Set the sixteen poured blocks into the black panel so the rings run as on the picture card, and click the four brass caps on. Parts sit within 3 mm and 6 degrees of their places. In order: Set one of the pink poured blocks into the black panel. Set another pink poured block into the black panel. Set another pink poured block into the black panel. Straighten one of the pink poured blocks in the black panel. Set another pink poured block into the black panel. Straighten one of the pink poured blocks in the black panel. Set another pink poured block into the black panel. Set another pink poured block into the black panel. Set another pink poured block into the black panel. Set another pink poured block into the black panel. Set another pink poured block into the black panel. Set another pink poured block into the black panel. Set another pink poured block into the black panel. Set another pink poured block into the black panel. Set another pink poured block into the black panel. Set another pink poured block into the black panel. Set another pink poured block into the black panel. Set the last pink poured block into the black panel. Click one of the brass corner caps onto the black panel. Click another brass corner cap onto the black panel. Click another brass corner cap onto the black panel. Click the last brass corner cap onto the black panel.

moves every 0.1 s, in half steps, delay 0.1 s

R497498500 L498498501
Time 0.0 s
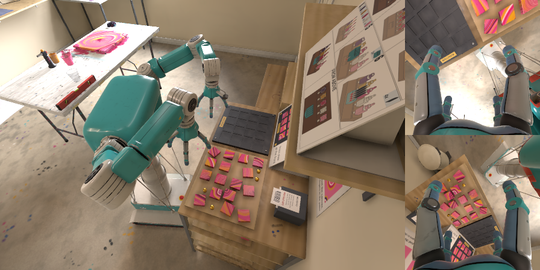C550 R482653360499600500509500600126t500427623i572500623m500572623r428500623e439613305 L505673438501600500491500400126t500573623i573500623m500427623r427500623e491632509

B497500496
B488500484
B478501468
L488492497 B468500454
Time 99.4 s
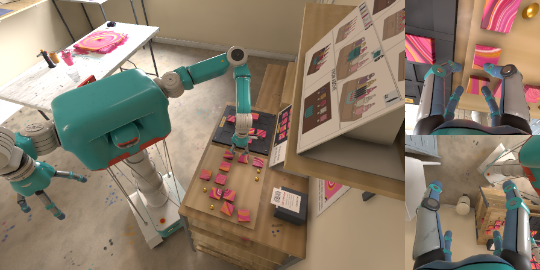C550 R394631307499600501584500555126t500427623i572500623m500572623r428500623e332611294 L535720398501600500545500410054t500534623i533500623m500466623r467500623e537630461

L432498404500574503500
L432500404500574500500e514522401
L433500405500572500500e506518396
L442502418500562500500e499520407
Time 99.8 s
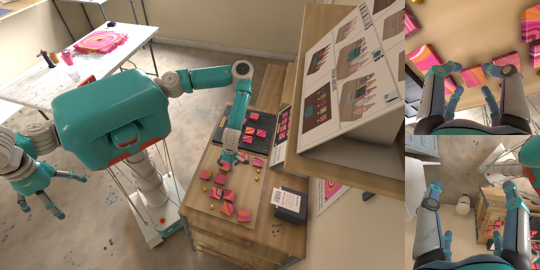C550 R394631307499600501584500555126t500427623i572500623m500572623r428500623e332611294 L520720376500600500489500401054t500534623i533500623m500466623r467500623e540635439

L453504436498548501500e495518429
L472506461498530501500e495512456
L486506481500516500500
L494504495
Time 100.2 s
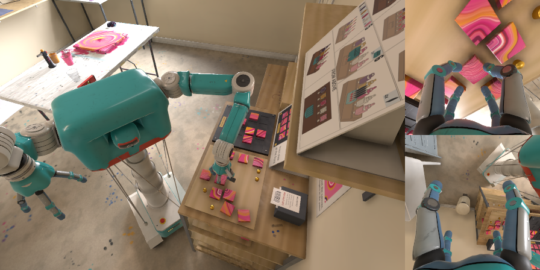C550 R394631307499600501584500555126t500427623i572500623m500572623r428500623e332611294 L513721367500600500465500406054t500534623i533500623m500466623r467500623e539638429

hold
L500500503
hold
hold
hold
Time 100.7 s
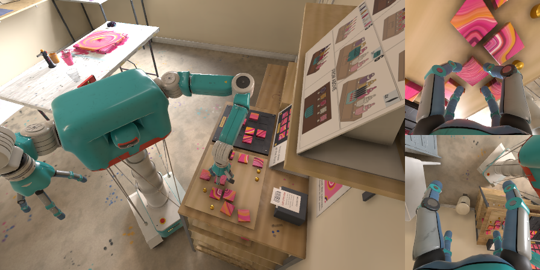C550 R394631307499600501584500555126t500427623i572500623m500572623r428500623e332611294 L513722366500600500464500407054t500534623i533500623m500466623r467500623e539639427

hold
L498502501
L498508501
L498514501
L500518500
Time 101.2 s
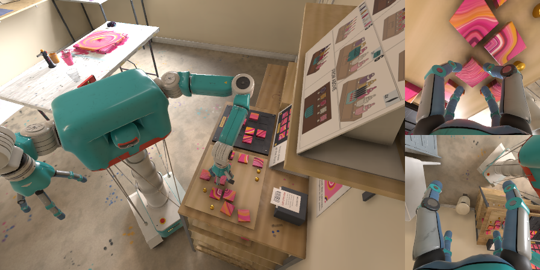C550 R394631307499600501584500555126t500427623i572500623m500572623r428500623e332611294 L512724366500600500464500407054t500534623i533500623m500466623r467500623e539640427

L500516500
L500510503
hold
hold
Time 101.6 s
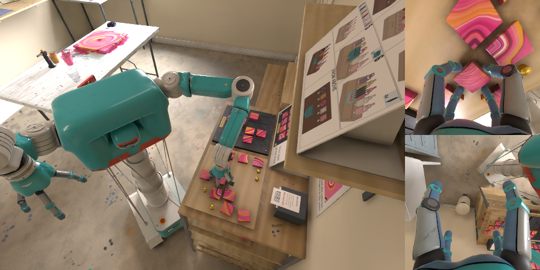C550 R394631307499600501584500555126t500427623i572500623m500572623r428500623e332611294 L513727366500600500464500407054t500534623i533500623m500466623r467500623e539642427

hold
Lt500494500i495500500m500505500r504500500
hold
Lt500494500i495500500m500505500r504500500
Lt500499500i499500500m500500499r501500501
Lt500496498i494500498m500506498r505500499
Lt500492497i489500496m500511497r510500497
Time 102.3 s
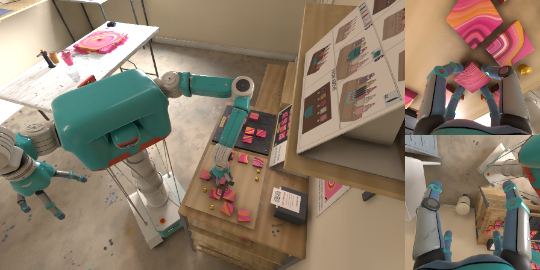C550 R394631307499600501584500555126t500427623i572500623m500572623r428500623e332611294 L513727366500600500464500407048t500530624i530500624m500469623r469500623e539642427

Lt500489496i485500495m500515496r514500495
Li486500496
L498492501
L498484501i487500496
